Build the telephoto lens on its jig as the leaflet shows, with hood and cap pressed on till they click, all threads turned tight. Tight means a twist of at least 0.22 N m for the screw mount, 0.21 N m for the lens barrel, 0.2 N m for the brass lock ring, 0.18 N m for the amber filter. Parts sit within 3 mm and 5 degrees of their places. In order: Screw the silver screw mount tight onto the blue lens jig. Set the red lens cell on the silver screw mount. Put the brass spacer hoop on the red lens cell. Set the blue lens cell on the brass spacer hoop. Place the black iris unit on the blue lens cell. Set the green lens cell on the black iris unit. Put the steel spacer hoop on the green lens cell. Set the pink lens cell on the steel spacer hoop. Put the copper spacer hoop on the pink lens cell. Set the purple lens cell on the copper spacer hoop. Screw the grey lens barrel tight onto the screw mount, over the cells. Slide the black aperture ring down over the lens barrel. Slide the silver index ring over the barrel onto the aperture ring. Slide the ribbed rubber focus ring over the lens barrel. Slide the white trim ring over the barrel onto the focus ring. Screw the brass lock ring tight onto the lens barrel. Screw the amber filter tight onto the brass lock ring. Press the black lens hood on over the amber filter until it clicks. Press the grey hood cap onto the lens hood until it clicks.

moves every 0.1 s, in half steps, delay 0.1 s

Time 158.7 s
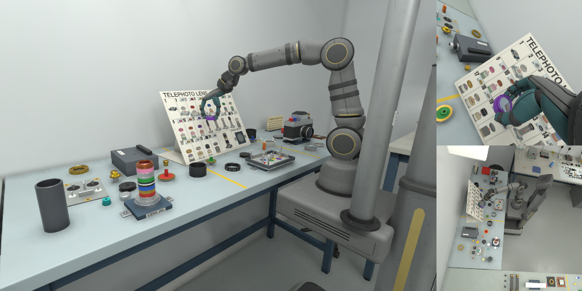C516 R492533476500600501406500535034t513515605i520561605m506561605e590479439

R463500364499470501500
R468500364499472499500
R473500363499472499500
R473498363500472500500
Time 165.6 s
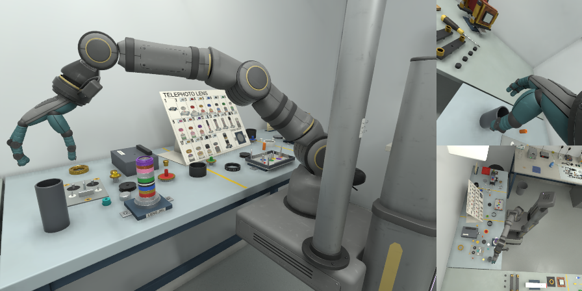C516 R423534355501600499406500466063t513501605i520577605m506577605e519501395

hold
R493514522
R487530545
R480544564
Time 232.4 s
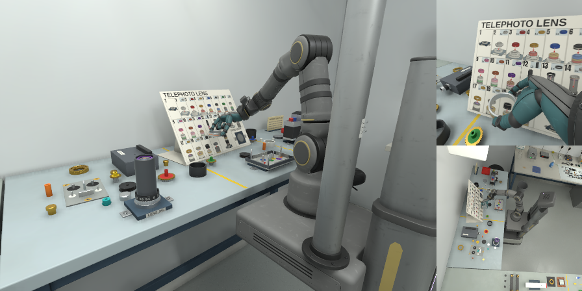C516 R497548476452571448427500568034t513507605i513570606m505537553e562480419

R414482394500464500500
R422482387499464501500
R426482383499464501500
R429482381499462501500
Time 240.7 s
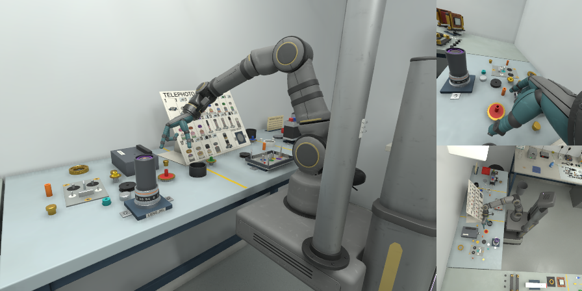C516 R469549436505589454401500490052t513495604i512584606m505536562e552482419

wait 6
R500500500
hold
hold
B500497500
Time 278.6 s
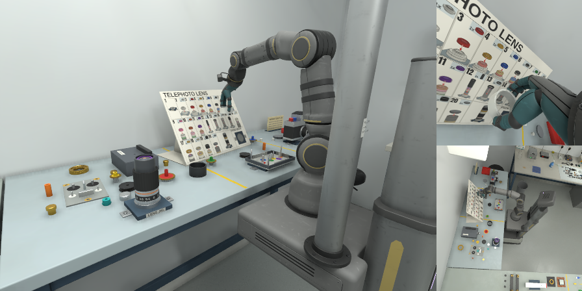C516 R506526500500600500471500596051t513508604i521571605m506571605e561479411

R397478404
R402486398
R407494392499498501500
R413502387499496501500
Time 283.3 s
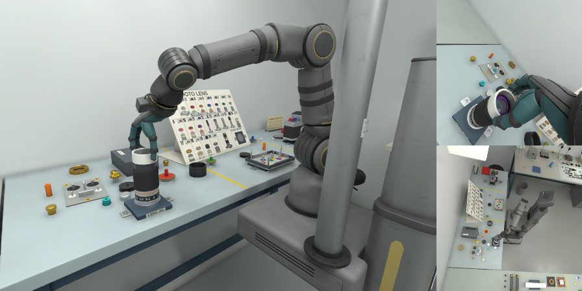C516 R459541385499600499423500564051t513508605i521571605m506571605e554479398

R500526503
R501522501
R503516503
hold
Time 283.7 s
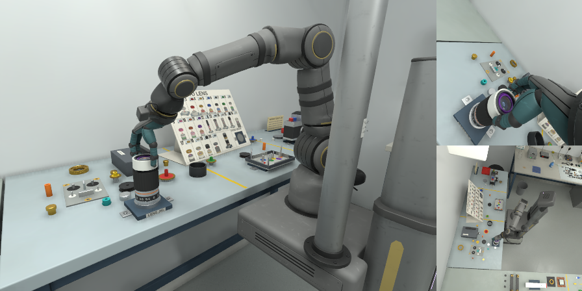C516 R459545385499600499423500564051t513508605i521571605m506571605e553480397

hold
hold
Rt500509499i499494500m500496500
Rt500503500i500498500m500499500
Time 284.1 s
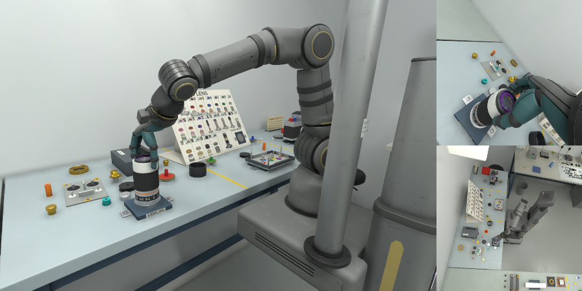C516 R459546385498600499423500564051t513508605i521572605m506571605e553480397

Rt500499500i500501500m500501500
Rt500499500i500501500m500501500
R500500503t500498500i500502500m500502500
Rt500497500i500502500m500503500
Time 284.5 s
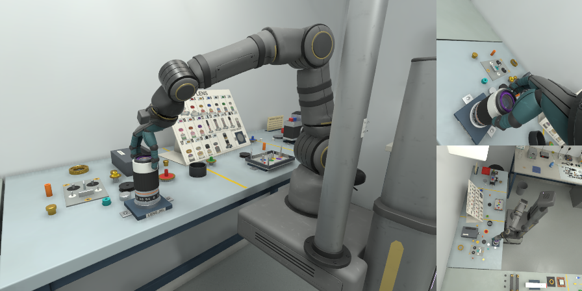C516 R459546385499600499423500564054t514506605i521573605m506573605e553480397

Rt500494500i500505500m500506500
Rt499491500i499509500m500509500
Rt499492500
hold
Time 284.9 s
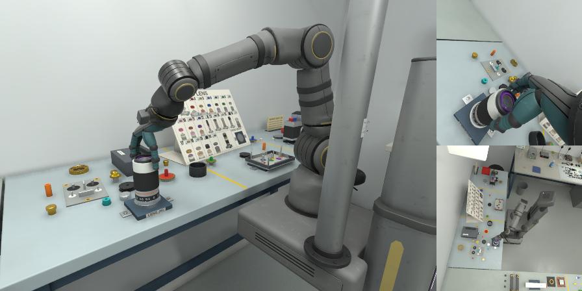C516 R459546385499600499423500564069t513499605i521580606m506580605e553480397

R501496501
R501478501
R500456506
R496438522
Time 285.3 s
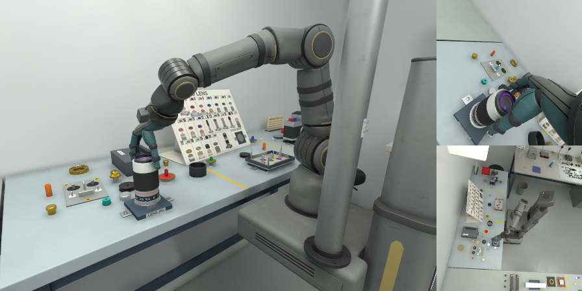C516 R459545385499600499423500564074t513496605i520583605m506583605e553480397

R491432543500498500500
R481446580500496500500
R473466611500494500500
R468482632500494500500
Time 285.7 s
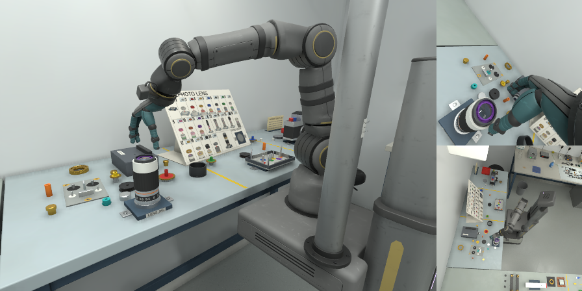C516 R457535393499600499422500563074t513496605i520583605m506583605e555479399

R466492639500494500500
R466498641500494500500
R466502641500494500500
R466506641500494500500
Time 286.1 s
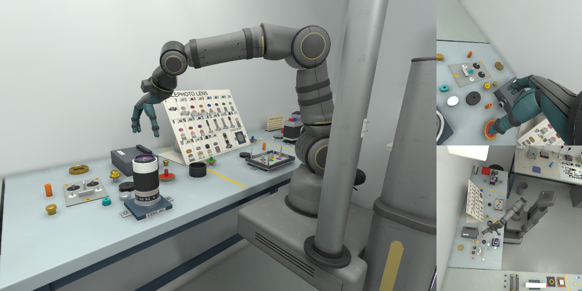C516 R450534418499600498420500560074t513496605i520583605m506583605e552480403

R466514639
R468530634501494501500
R471548623503494500500
R478568595
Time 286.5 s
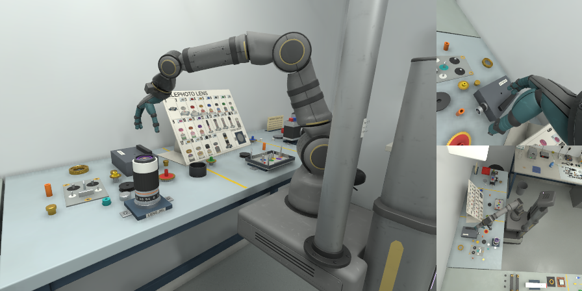C516 R445537437500600499418501557074t513496605i520583605m506583605e546482407

R486576564501496501500
R493558534
hold
R500510506
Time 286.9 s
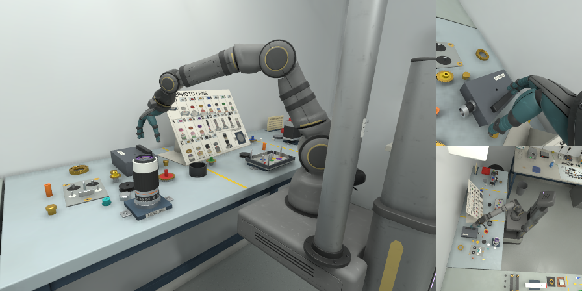C516 R443548448500600499417500555074t513496605i520583605m506583605e540485411

R501502501500500500500
R501500501
hold
B500503500
B500512500
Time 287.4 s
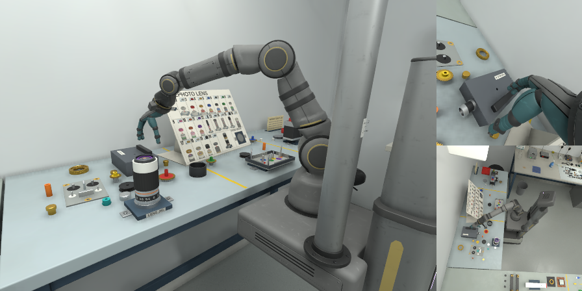C516 R443549448500600499417500555074t513496605i520583605m506583605e539486412

B500525500
B500538500
B500549500
B500557500
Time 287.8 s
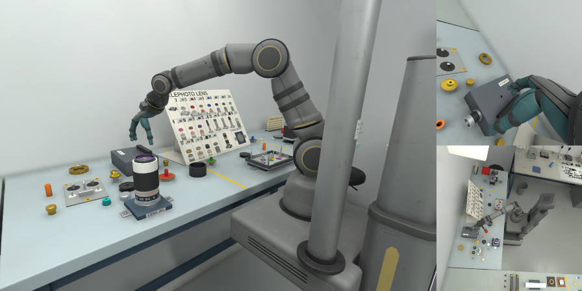C516 R436548442499600499417500555074t513496605i520583605m506583605e532486406

B500562500
B500564500
B500563500
B500559500
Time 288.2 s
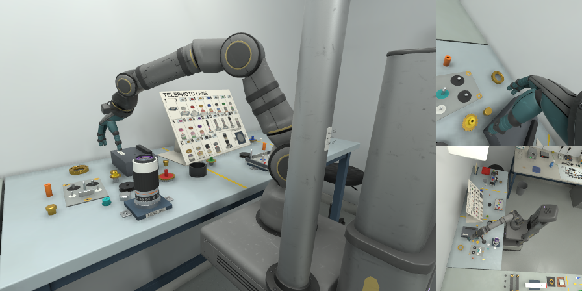C516 R416548426499600499417500555074t513496605i520583605m506583605e513486389

B500551500
B500542500
B500530500
B500517500
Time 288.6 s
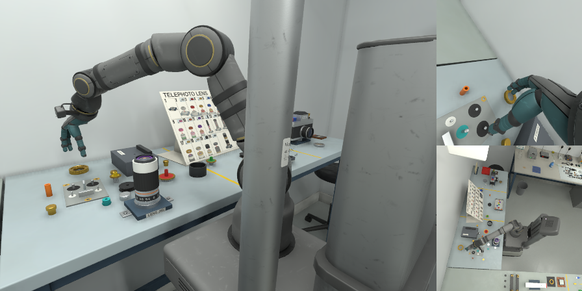C516 R399549411500600499417500555074t513496605i520583605m506583605e496486375

hold
hold
hold
hold
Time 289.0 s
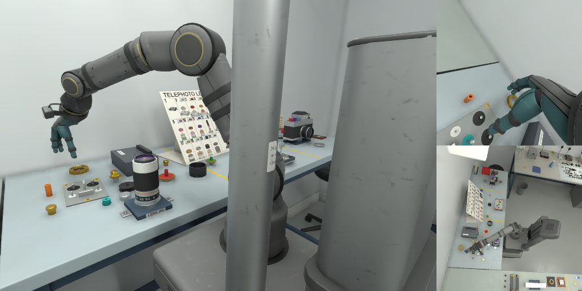C516 R396548409499600499417500555074t513496605i520583605m506583605e492486372

hold
hold
R494510527500498500500
R486524556
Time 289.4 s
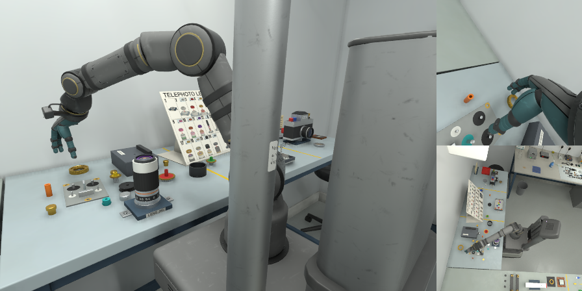C516 R396548408500600499417500555074t513496605i520583605m506583605e492486372

R477538588500496500500
R472548606500494500500
R472552618500492500500
R470554622
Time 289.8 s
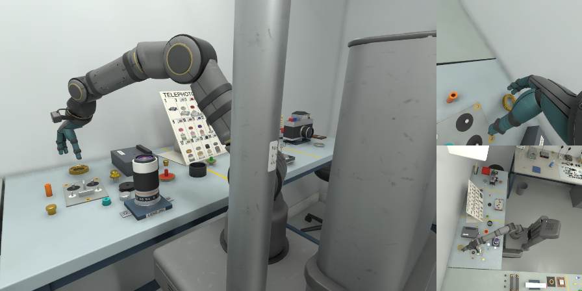C516 R392554420500600499416500554074t513496605i520583605m506583605e487490378

R472550615501494501500
R475544598501494501500
R484528566
R493514534
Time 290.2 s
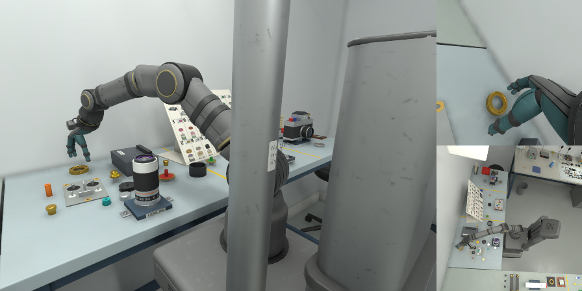C516 R387563440500600500413501550074t513496605i520583605m506583605e478505392

hold
hold
hold
R489516491
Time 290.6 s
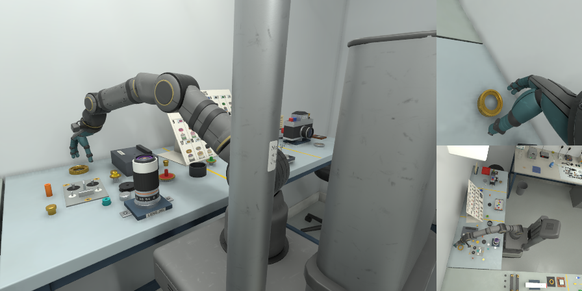C516 R386564443500600500413500550074t513496605i520583605m506583605e478506393

R480534483
R480546483
R486544491
R494534497
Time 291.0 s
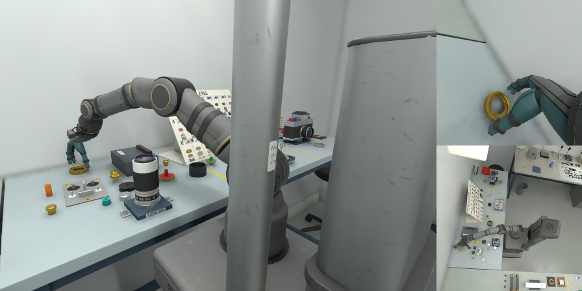C516 R383570441500600500413500550074t513496605i520583605m506583605e476508392

R500524500
hold
hold
hold
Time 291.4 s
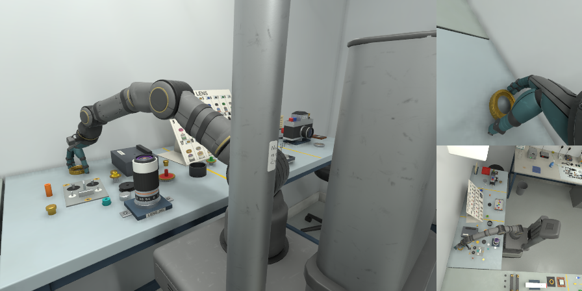C516 R383574440500600500413500550074t513496605i520583605m506583605e474510393

hold
Rt500502500i500497500m499497500
Rt500504500i500495500m499495500
Ri500495500m500495500
Rt500503500i500495500m500495500
Rt500503500i500495500m500495500
Rt500503500i500495500m500495500
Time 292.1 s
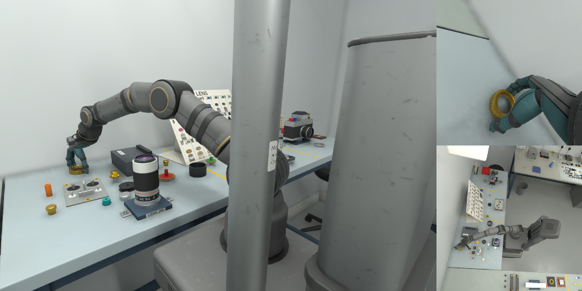C516 R383574440500600500413500550065t513500605i520577605m505577605e475510393

Rt500503500i500495500m500495500
Rt500503500i500495500m500495500
Rt500503500i500495500m500495500
Rt500498500i499500500m501500500
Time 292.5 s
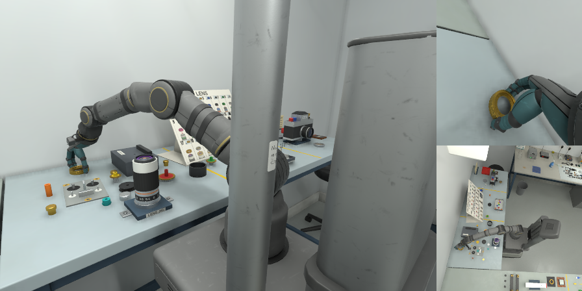C516 R383574440500600500413500550056t513503605i520572605m505572605e475510393

Rt500509500i499496500m500496499
Rt501521499i499491500m500492499
R501496501t501529497i499487499m499487498
R501476499
R503454494500498500500t501528496i499485498m500485497
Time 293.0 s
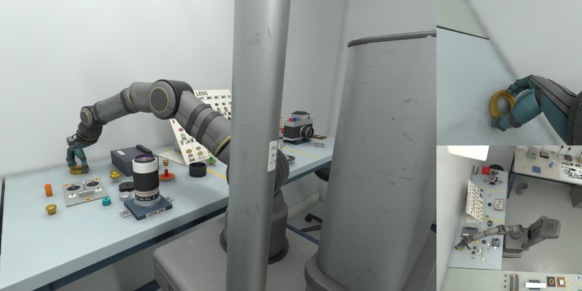C516 R383574440500600500413500550052t513505605i520570606m505570605e475510393

R508434473500490500500
R514430447500482500500
R521434416500476500500
R528442394500472500500
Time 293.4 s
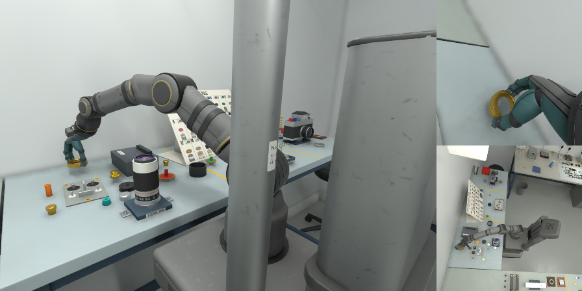C516 R384564435500600500410500544052t512506605i520569606m506570605e479502390

R531450380500470500500
R532456374500468500500
R533462373499468499500
R533464373499468499500
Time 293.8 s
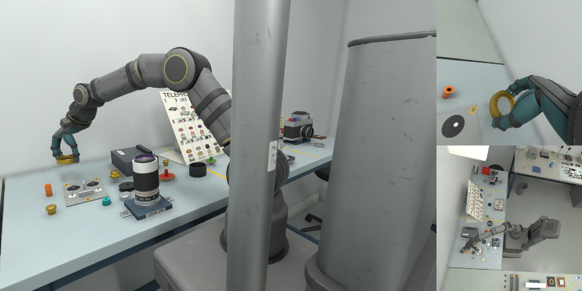C516 R388556418499600500405499530052t512506605i520569605m506570605e486493384

R532464371499468499500
R532464371500468500500t503528496
R532464371500468500500
R532464371499468499500
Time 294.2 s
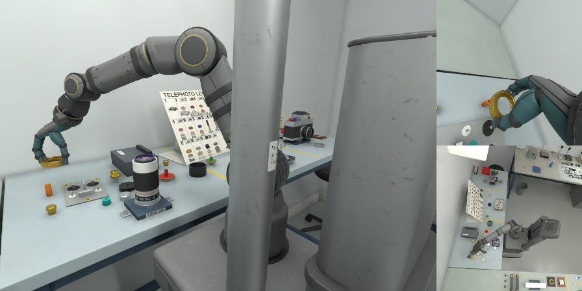C516 R393550397500600500401500513052t512506605i520569605m506570605e494486377

R533464373499468499500
R533464373499468499500
R532464374500468500500
R532464371500468500500
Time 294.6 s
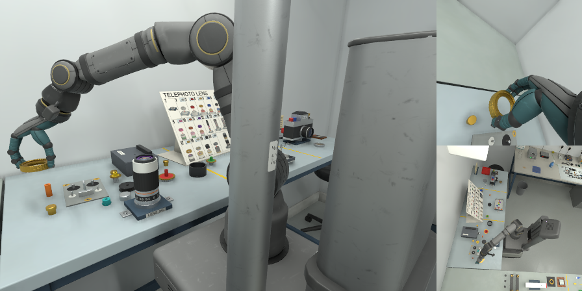C516 R399545375500600500400500494052t513505605i520569605m506570605e501482371

R532464374500468500500
R531464377499470499500
R528468388499472499500
R523472406499476499500
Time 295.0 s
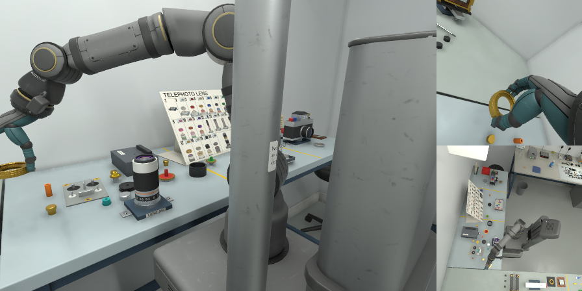C516 R404538351500600501403500474052t514505605i520569605m506570605e507479365

R517480439
R508488471499492501500
R503496492
hold
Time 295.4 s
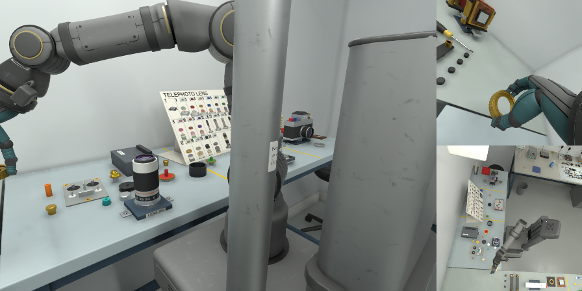C516 R407535341500600500406500466052t514505605i520569605m506570605e508479364

hold
hold
B500497500
B500489500
